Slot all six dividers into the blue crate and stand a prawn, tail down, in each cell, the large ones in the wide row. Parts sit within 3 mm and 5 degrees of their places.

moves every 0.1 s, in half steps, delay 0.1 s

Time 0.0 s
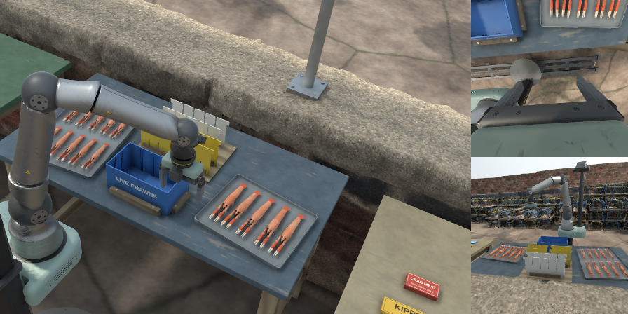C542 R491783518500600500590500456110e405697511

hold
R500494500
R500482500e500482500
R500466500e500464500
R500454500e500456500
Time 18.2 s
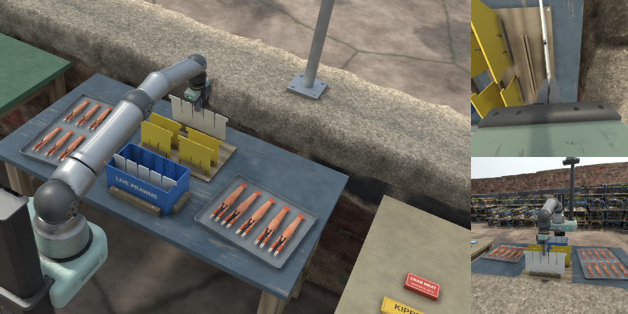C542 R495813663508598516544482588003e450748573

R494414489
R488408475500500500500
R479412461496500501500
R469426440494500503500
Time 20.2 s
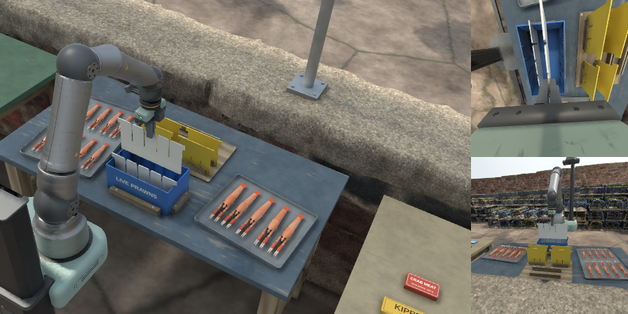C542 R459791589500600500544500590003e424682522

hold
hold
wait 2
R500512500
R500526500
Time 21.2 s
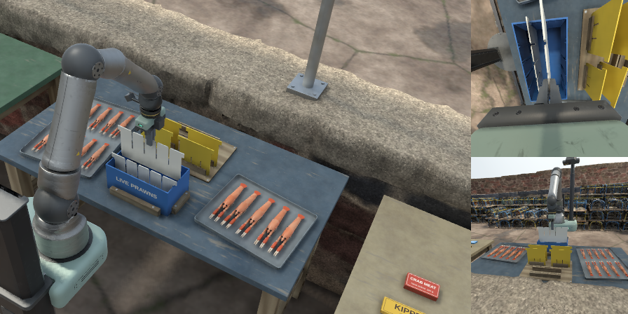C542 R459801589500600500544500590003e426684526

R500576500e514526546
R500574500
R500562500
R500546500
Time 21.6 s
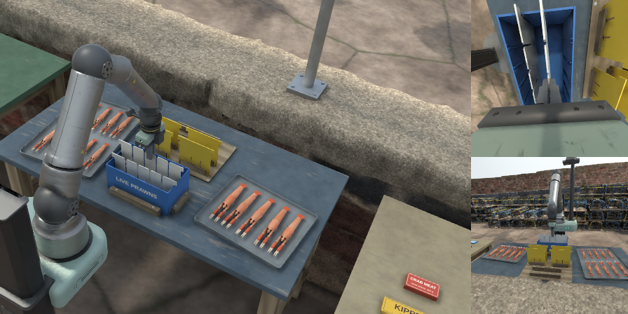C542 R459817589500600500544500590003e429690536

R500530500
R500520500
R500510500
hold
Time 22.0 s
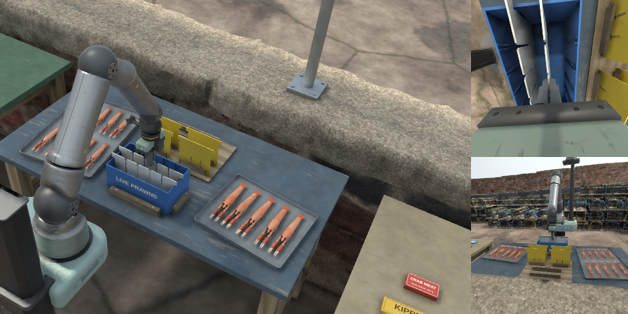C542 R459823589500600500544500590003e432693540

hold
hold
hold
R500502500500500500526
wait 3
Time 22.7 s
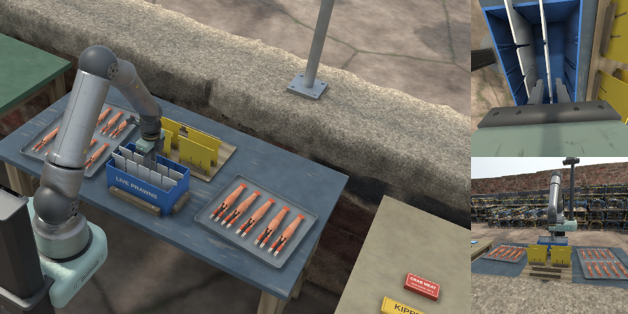C542 R459824589500600500544500590029e432693541

hold
hold
R500474500
R503450503
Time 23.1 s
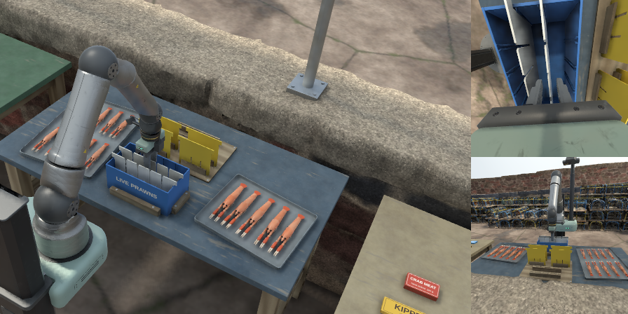C542 R459824589500600500544500590029e432693541

R524440515
R549444533
R570458548
R582476554
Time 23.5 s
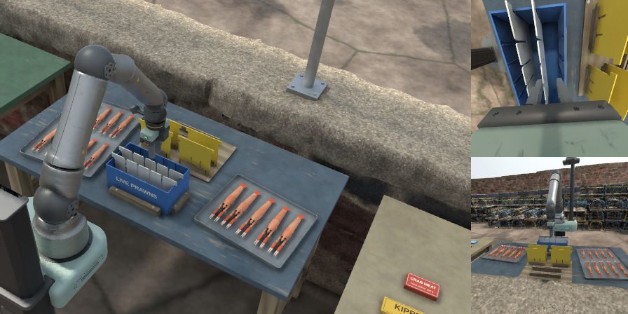C542 R464812593500600500544500590029e431690536

R589490558
R587498559
R586506558
R583516555
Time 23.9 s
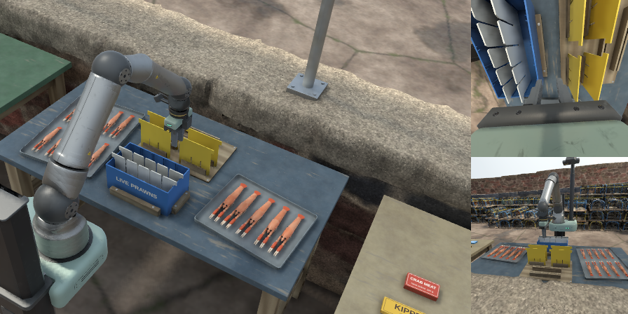C542 R483808605500600500544500590029e441699543

R566524544e533556540
R543528530e522544532
R520522517e514526517
R509514505
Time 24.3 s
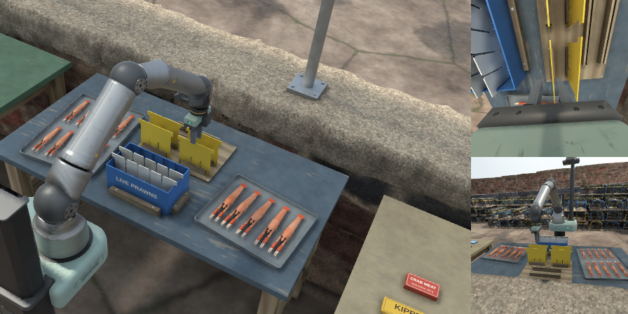C542 R497813615499600500544500590029e449711552

hold
hold
hold
hold
hold
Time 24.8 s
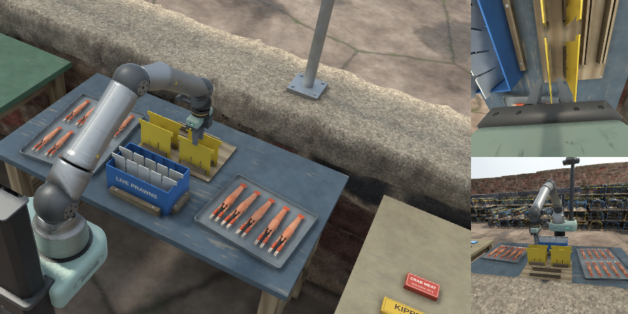C542 R498815616500600500544500590029e450712553

R500524500
R500544500
R500544500
R499530499
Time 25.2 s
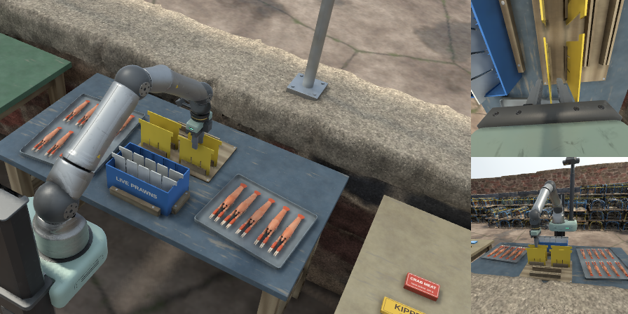C542 R498821616500600500544500590029e451714554

R500516500
R500506500
hold
R500498500500500500472
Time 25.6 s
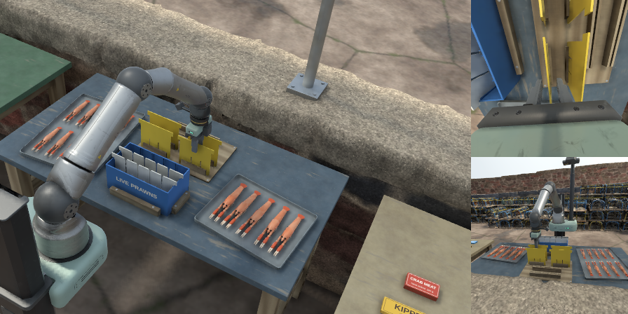C542 R498824616500600500544500590029e452716555

R500500500
hold
hold
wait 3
R500482500
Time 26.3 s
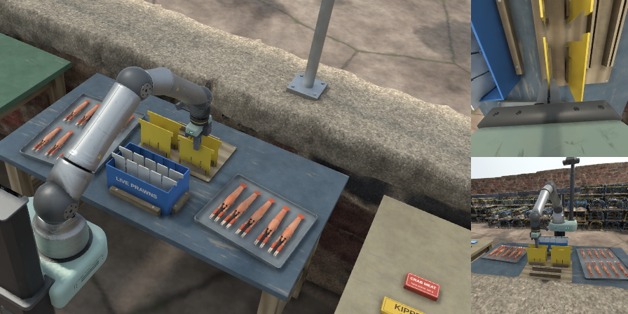C542 R498824616500600500544500590002e452716555

R500460500
R499442499500506500500
R499438499500514500500
R496444493500524500500
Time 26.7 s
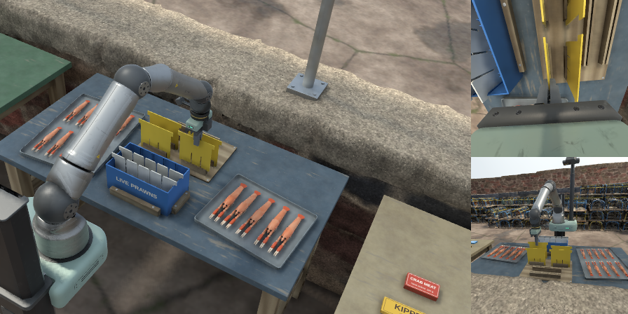C542 R498816615500600500546500589002e450712553

R493450490500532500500
R491454486500536500500
R490456482499538501500
R485458478499538501500
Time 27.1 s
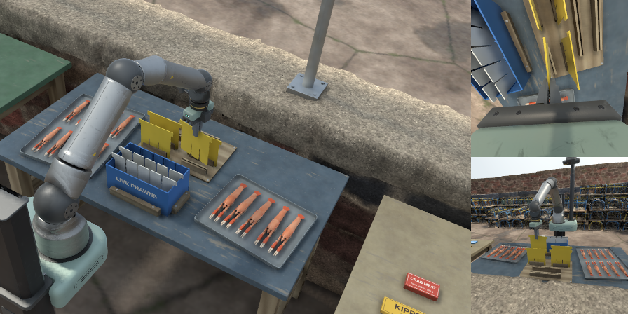C542 R496805613500600501565499576002e446706549

R483460475500538500500
R483464472500536500500
R480466469500536500500
R480470466497538500500
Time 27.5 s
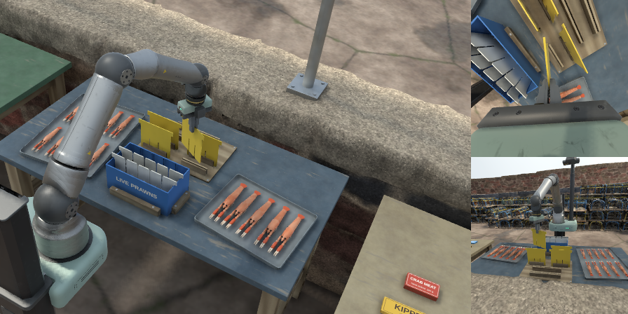C542 R493796608500600501584500555002e440699545

R478472465499536501500
R478474465500536500500
R478476462500538500500
R475480462500538500500
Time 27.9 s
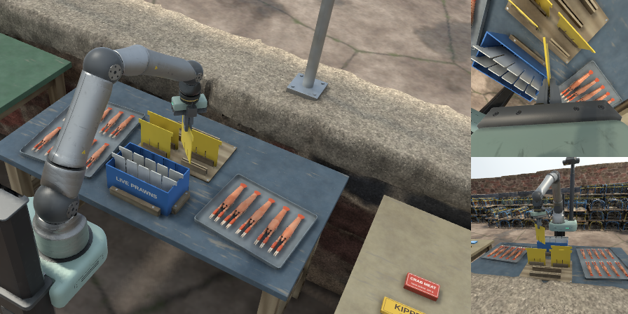C542 R488790600500600500596500529002e434693538

R475482462499536501500e467476474
R474484461499536501500
R475488459500536500500
R474490458500536500500
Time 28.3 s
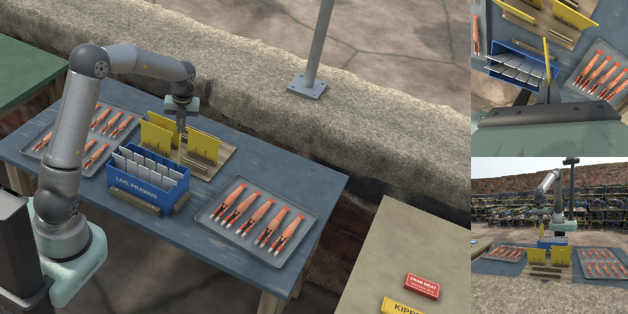C542 R483786592500600500600500500002e428687532

R474492458500538500500
R475498459497538500500
R475504459499536501500
R478510465500528500500
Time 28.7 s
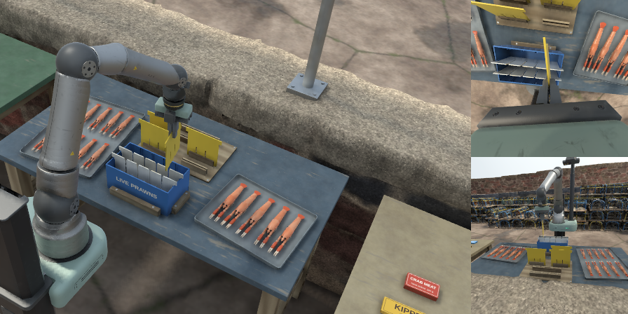C542 R477784582500600500596500471002e423683524

R481516471500520500500
R488516483500512500500
R496512493
R500506500
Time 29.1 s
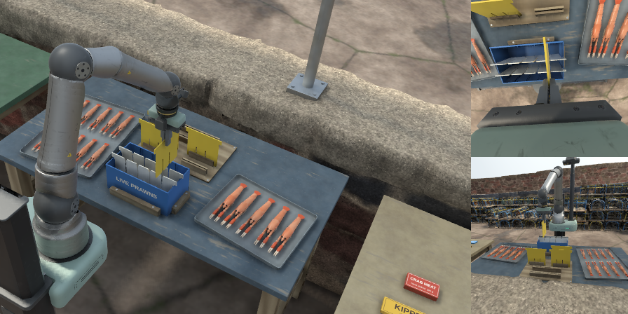C542 R473787576500600500590500456002e421681520

hold
R500500500
hold
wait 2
R499514499
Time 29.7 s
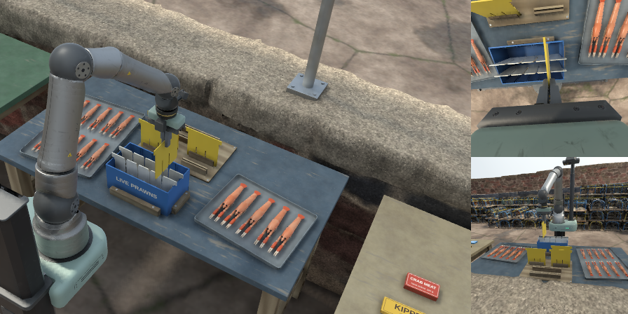C542 R473788576500600500590500456002e421681520

R499530499
R500542500
R500548500
R500564500
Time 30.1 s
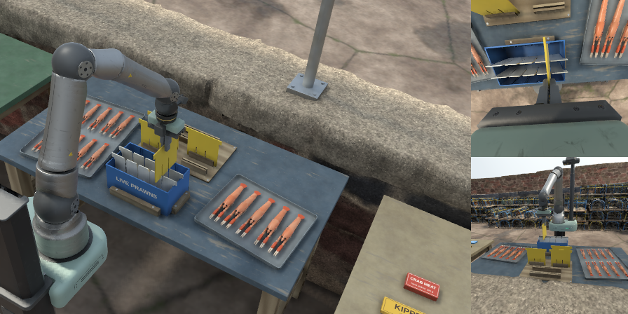C542 R473794576500600500590500456002e422682523

R500578500
R500586500
R500586500
R500574500
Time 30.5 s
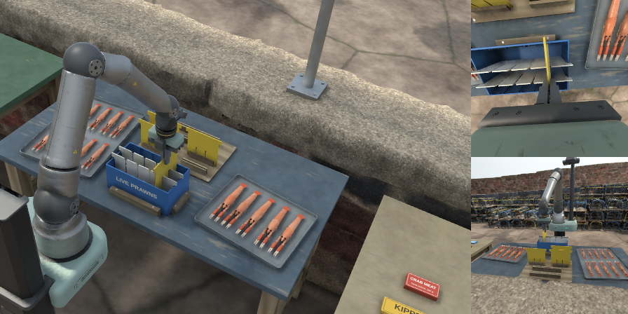C542 R473810576500600500590500456002e426687533

R500558500
R499540499
R499524499
R500512500
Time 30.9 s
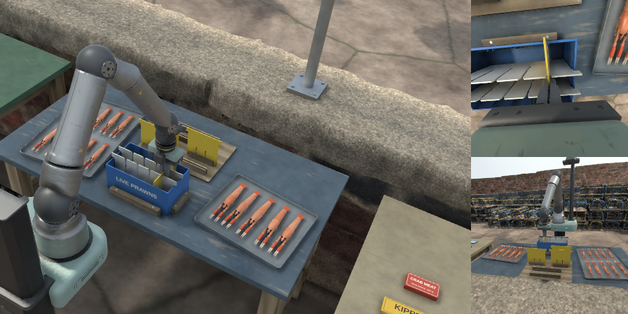C542 R473824576500600500590500456002e431693540

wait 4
R500500500
hold
hold
hold
R500500500500500500526
hold
